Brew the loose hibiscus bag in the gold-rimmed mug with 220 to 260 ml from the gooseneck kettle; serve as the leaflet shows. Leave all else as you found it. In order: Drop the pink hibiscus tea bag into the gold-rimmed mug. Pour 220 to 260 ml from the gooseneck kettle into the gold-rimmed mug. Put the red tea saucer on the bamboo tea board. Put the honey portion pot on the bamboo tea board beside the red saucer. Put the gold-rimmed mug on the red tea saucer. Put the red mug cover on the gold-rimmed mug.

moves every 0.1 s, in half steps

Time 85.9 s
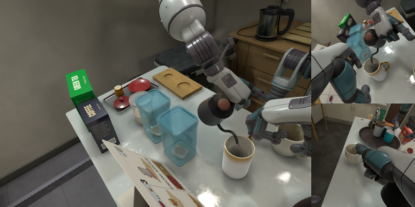C540 R562624381527595516537505407000t586617597i531548582m507553568e509525495 L563602323500600500583500444035t523480640i523404641m508446593e692573296

hold
R500494500
hold
R500494500500500503500
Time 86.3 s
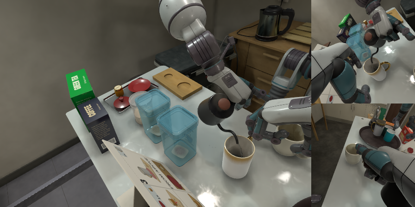C540 R562624381526595517537506407000t586617597i531548582m507553568e509524494 L563602323500600500583500444035t523480640i523404641m508446593e692573296

hold
R499496499501500504500
R499496499
hold
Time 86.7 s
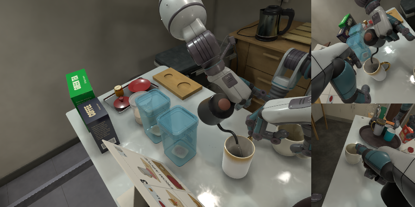C540 R562624381526595518537507408000t586617597i531548582m507553568e509523493 L563602323500600500583500444035t523480640i523404641m508446593e692573296

R500494500500500503500
hold
hold
R500496500501500504500
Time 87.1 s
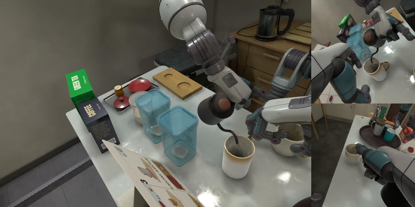C540 R562623381526595519537508408000t586617597i531548582m507553568e510523493 L563602323500600500583500444035t523480640i523404641m508446593e692573296

hold
R501494499
R501496499500500503500
hold
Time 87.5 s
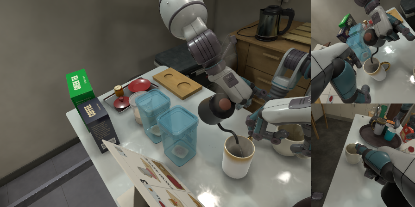C540 R563623381525595520537509408000t586617597i531548581m507553568e510522492 L563602323500600500583500444035t523480640i523404641m508446593e692573296

R499496499500500503500
R499494499
R500494500500500503500e503490495
Re503490495
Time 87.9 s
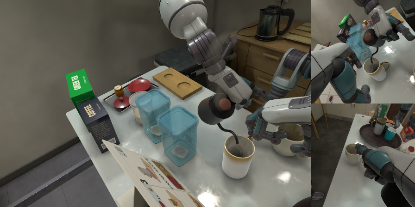C540 R563623381525595521537510408000t586617597i531548581m507553568e510522492 L563602323500600500583500444035t523480640i523404641m508446593e692573296

R500496500501500504500
R500496500
hold
hold
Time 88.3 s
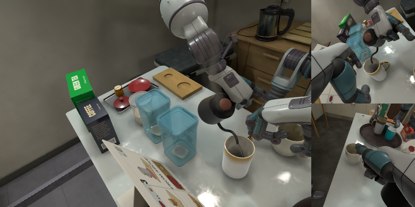C540 R563622381525594521537511408000t586617597i531548581m507553568e510521491 L563602323500600500583500444035t523480640i523404641m508446593e692573296

R500496500500500503500
R500494500
hold
R500496500500500503500
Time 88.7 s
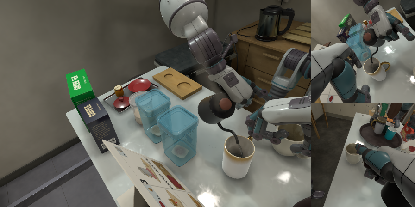C540 R563622381525594522537512408000t586617597i531548581m507553568e510521491 L563602323500600500583500444035t523480640i523404641m508446593e692573296

R500496500501500504500
hold
hold
R500496500500500503500
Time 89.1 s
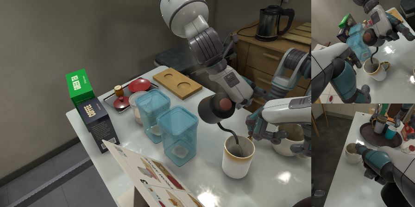C540 R563622381524594523537513408000t586617597i531548581m507553568e510520490 L563602323500600500583500444035t523480640i523404641m508446593e692573296

R499494499
R500494497500500503500
Re502492493
R501496499500500503500
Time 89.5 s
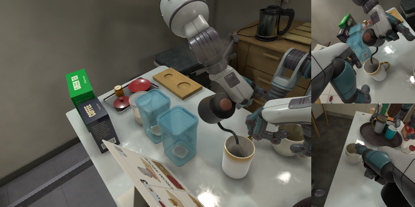C540 R563622381524594524537514408000t586617597i531548581m507553568e510519489 L563602323500600500583500444035t523480640i523404641m508446593e692573296

hold
R500494500501500504500
R500494500
hold
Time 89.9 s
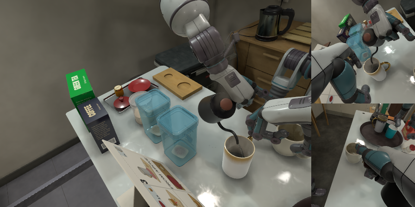C540 R563621381524594525537515408000t586617597i531548581m507553568e510518488 L563602323500600500583500444035t523480640i523404641m508446593e692573296

R499496499500500503500i501500495
Re503494495
R500496500e503494495
Re502494496
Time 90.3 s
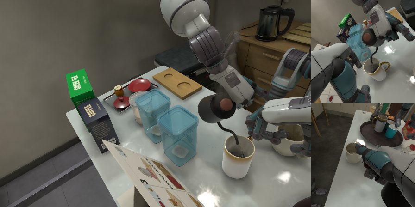C540 R563621381524594526537516408000t586617597i532548581m507553567e510518488 L563602323500600500583500444035t523480640i523404641m508446593e692573296

Re501496499
Re500496497
Re501494499
Re502492496
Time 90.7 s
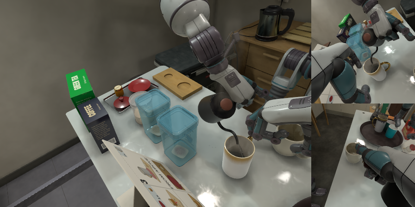C540 R563621381524594525537516408000t586617597i532548581m507553567e510518488 L563602323500600500583500444035t523480640i523404641m508446593e692573296

Re503490497
R500498500
hold
hold
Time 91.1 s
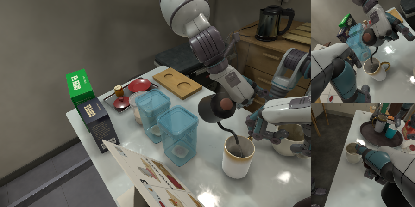C540 R563621381524594525537516408000t586617597i532548581m507553567e511518488 L563602323500600500583500444035t523480640i523404641m508446593e692573296

hold
R500496500500500503500
hold
hold
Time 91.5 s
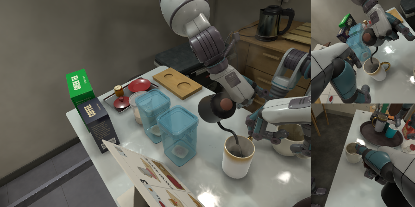C540 R563621381523594526537516408000t586617597i532548581m507553567e511518488 L563602323500600500583500444035t523480640i523404641m508446593e692573296

R500496500500500503500
R499494499
R499494499503500503500
hold
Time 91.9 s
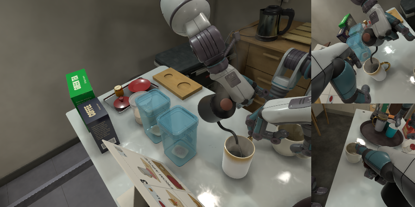C540 R563620381523593528537518409000t586617597i532548581m507553567e511517487 L563602323500600500583500444035t523480640i523404641m508446593e692573296

R501496499
hold
R501494499500500503500
hold
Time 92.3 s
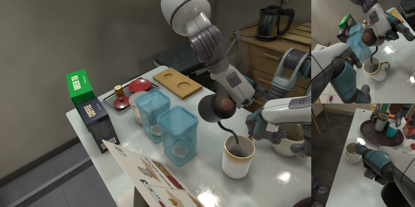C540 R563620380523593528537518409000t586617597i532548581m507553567e511517486 L563602323500600500583500444035t523480640i523404641m508446593e692573296

R499496499500500503500
R499496499
R500496500501500504500
R500496500e503486492
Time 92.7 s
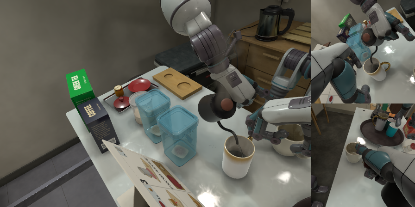C540 R563620380522593529537520409000t586617597i532548581m507553567e511516486 L563602323500600500583500444035t523480640i523404641m508446593e692573296

R501496499e502490493
R501496499500500503500e502494493
Re503492495
R499494499500500503500
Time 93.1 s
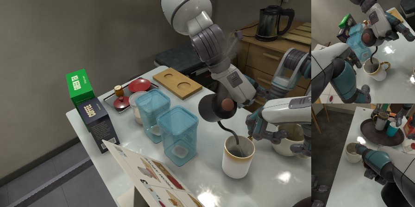C540 R563619380522593530537520409000t586617597i532548581m507553567e511515485 L563602323500600500583500444035t523480640i523404641m508446593e692573296

hold
R500496500501500501500
hold
R499494499501500504500
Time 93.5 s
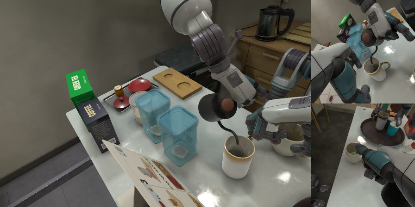C540 R563619380522592531537522410000t586617597i532548581m507553567e511515484 L563602323500600500583500444035t523480640i523404641m508446593e692573296

hold
hold
R500496500500500503500
hold
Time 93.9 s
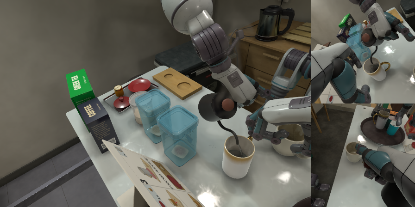C540 R563619380522592532536523410000t586617597i532548581m507553567e512514483 L563602323500600500583500444035t523480640i523404641m508446593e692573296

hold
hold
hold
hold
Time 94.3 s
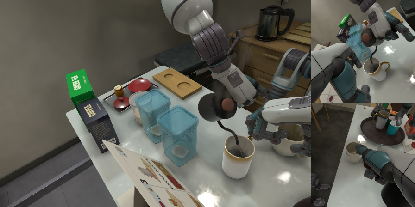C540 R563619380522592532536523410000t586617597i532548581m507553567e512514483 L563602323500600500583500444035t523480640i523404641m508446593e692573296

hold
hold
hold
hold
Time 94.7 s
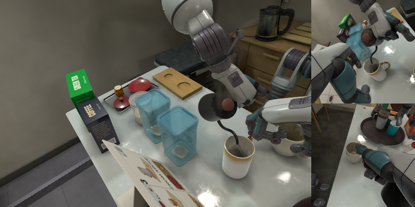C540 R563619380522592532536523410000t586617597i532548581m507553567e512514483 L563602323500600500583500444035t523480640i523404641m508446593e692573296

hold
hold
hold
hold
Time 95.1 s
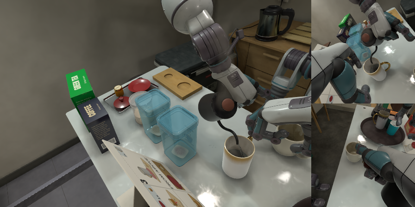C540 R563619380521592532536523410000t586617597i532548581m507553567e512514483 L563602323500600500583500444035t523480640i523404641m508446593e692573296

hold
hold
hold
hold
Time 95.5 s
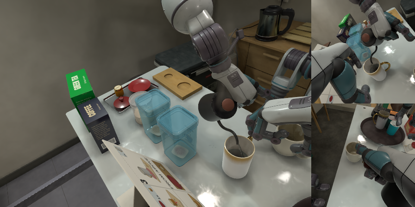C540 R563619380521592532536523410000t586617597i532548581m507553567e512514483 L563602323500600500583500444035t523480640i523404641m508446593e692573296

hold
hold
hold
hold
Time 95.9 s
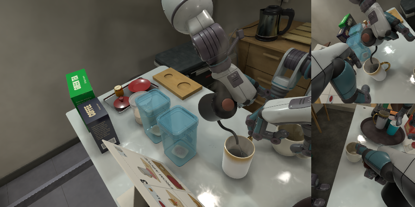C540 R563619380521592532536523410000t586617597i532548581m507553567e512514483 L563602323500600500583500444035t523480640i523404641m508446593e692573296

hold
hold
hold
hold
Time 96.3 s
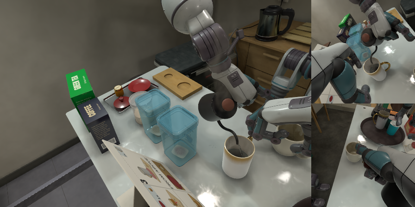C540 R563619380521592532536523410000t586617597i532548581m507553567e512514483 L563602323500600500583500444035t523480640i523404641m508446593e692573296

hold
R500498500499500501500
R499506501492500499500
R498514504485500498500e493524528
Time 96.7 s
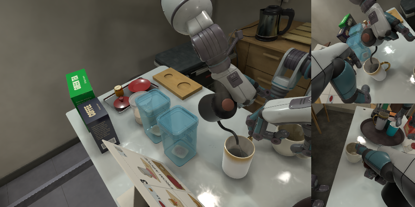C540 R563620380522593529537520409000t586617597i532548581m507553567e511515484 L564602323500600500583500444035t523480640i523404641m508446593e692573296

R497524508476500494500e489544547
R499532508468500491500e488564564
R499536508464500492500e490580573
R500538506464500492500e494590572
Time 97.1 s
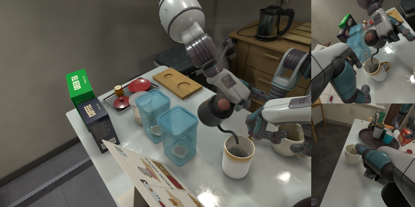C540 R563627381528596509538498407000t586617597i532548581m507553567e509528496 L563602323500600500583500444035t523480640i523404641m508446593e692573296

R500536503462500491500e500598572
R501534499464500489500e506604570
R502530496465500491500e513610566
R502526496465500491500e522614564
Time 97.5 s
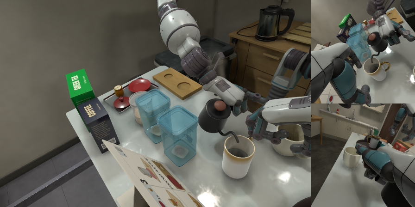C540 R563634379535593487537473411000t586617598i532548581m507553567e510549510 L563602323500600500583500444035t523480640i523404641m508446593e692573296

R502516493462502491500e528612561
R503506492464502492500
R505500493471500494500
R502494493478500496500
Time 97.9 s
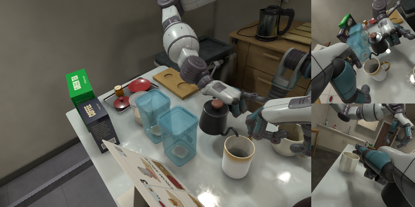C540 R564635377540585467535452419000t586617598i532547581m507553567e516570521 L563602323500600500583500444035t523480640i523404641m508446593e692573296

hold
R501500499494502500500
hold
hold
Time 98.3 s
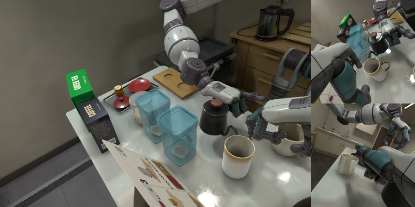C540 R564635376541583463533449421000t586617598i532547581m507553567e518575523 L563602323500600500583500444035t523480640i523404641m508446593e692573296

hold
R494500511501498501500
R489500523500494500500
R479504540499490501500
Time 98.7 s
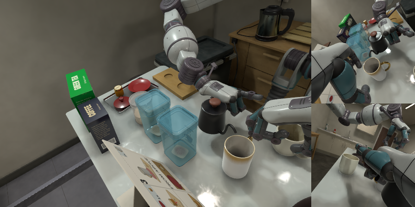C540 R563635379543583464535448422000t586617597i532547581m507553567e518576525 L563602323500600500583500444035t523480640i523404641m508446593e692573296

R473508556499488501500e512504538
R463514570499484499500e514500543
R458520580499482499500e516502545
R455524582499482499500e515502541
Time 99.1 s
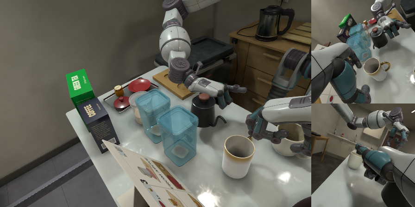C540 R555638394547582468543447427000t586617597i532547581m507553567e522577534 L563602323500600500583500444035t523480640i523404641m508446593e692572296

R457528578499482499500e512502532
R463528567500484500500e509502519
R470532553500486500500e505504509
R482534534501490499500e501508499
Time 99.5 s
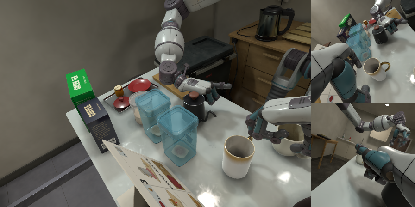C540 R548645408552581472549445432000t586617598i532547581m507553567e524578540 L563602323500600500583500444035t523480640i523404641m508446593e692573296

R490532519501494501500e502510493
R497526508501496501500e501508492
R500522503
R500516500
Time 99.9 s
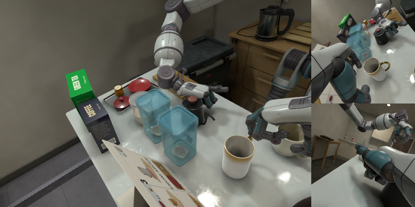C540 R548651409553581474550445433000t586617597i532547581m507553567e525580539 L563602323500600500583500444035t523480640i523404641m508446593e692573296

R499510499
R499506501
R501506501
R500506500500500503500i500500495
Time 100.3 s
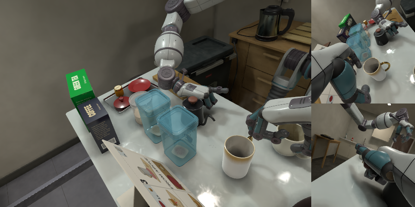C540 R548652409552581474551446433000t587617598i532547581m507553566e525581538 L564602323500600500583500444035t523480640i523404641m508446593e692573296

R500504500
hold
hold
R499504501500500497500i500500496m500502498
